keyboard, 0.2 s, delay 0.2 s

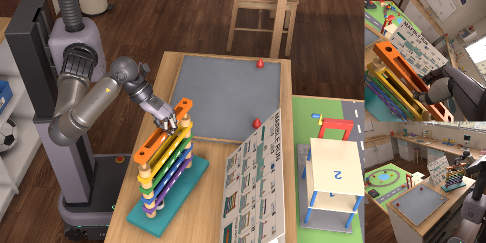R -77 831 802, 1 100 2, 87 0 -49, 25, tips 14 20 106, 18 57 107, 3 57 107, -9 34 56. Base. Camera 1961, -2 71 70, 100 3 0

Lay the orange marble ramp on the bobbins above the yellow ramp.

> f4 s1 x15
